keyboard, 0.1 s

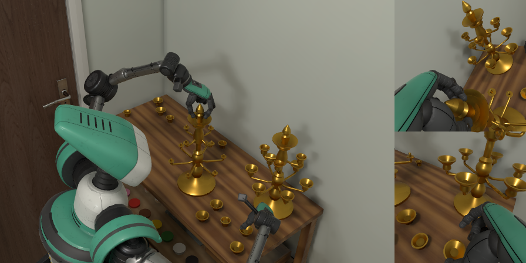R 219 1258 1155, -40 86 31, 58 -3 82, 38, tips 15 11 125, 15 83 125, 6 44 74, -10 40 66, -21 39 60. L 44 1004 1412, 0 100 0, -99 0 -11, 27, tips 16 -25 123, 24 -67 125, 6 -67 125, -10 -42 58, -22 -41 52. Base. Camera 1336, 2 61 79, 100 -4 0

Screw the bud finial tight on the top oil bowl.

R> x1 L> q11 x10 thumb 0 -4 0 index 0 1 0 middle 0 1 0
